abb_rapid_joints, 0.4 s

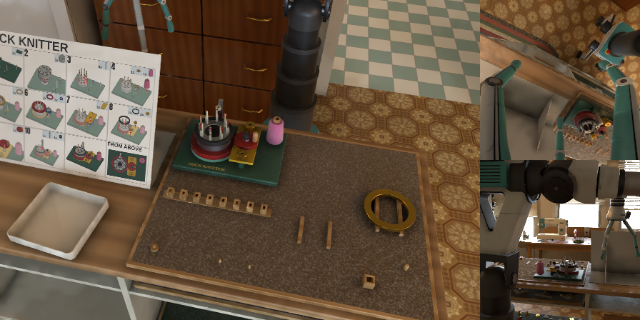R joints 29 87 -23 120 -90 96 122, 355 -386 984, 0 0 -100, 0 100 0, 175, tips 0 -96 200, 83 48 200, -83 48 200. Torso joints 372. Base. Camera 1243 60 1583, -68 -13 -72, -24 97 4
MoveAbsJ [29.4,87.1,-22.8,120.4,-90.3,95.9,121.6], vmax, fine, tool0;
g_MoveTo 174.9;
Set_thumb [0.0,-96.2,199.6];
Set_index [83.2,48.0,199.6];
Set_middle [-83.2,48.0,199.6];
Set_torso [371.7];
Set_base [0.0,0.0,0.0];

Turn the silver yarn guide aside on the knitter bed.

MoveAbsJ [28.0,90.5,-24.1,119.0,-88.5,91.7,118.9], vmax, fine, tool0;
Set_base [30.1,53.5,0.1];
